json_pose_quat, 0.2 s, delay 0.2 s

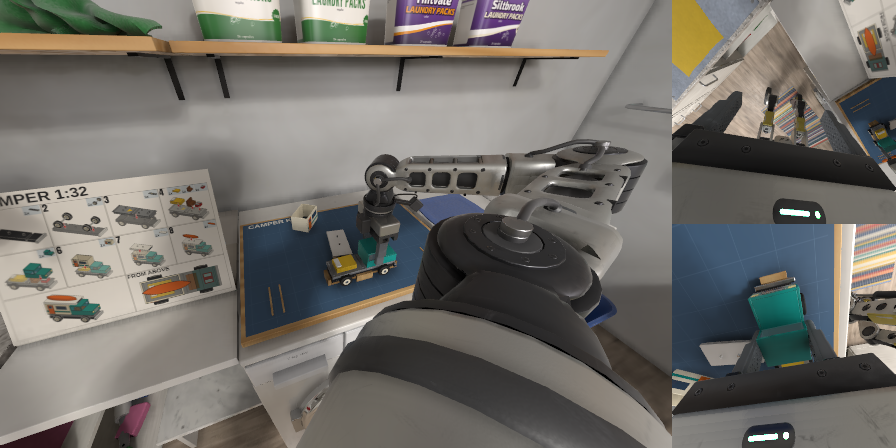R 229 -478 82, 0 0 -100, -78 62 0, 55. L 457 102 344, 0 0 -100, 0 -100 0, 110. Base. Head -58 36. Camera 86 -74 469, 43 -69 -59, -85 -53 0
{"right": {"position": [0.229, -0.478, 0.082], "rotation": [0.001, -0.436, 0.900, -0.001], "gripper": 0.055}, "left": {"position": [0.457, 0.102, 0.344], "rotation": [0.000, 1.000, 0.001, 0.000], "gripper": 0.110}, "base": [0.000, 0.000, 0.000], "head": [-1.012, 0.627]}

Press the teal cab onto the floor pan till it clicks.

{"right": {"position": [0.230, -0.478, 0.066], "rotation": [0.000, -0.436, 0.900, -0.001], "gripper": 0.046}}
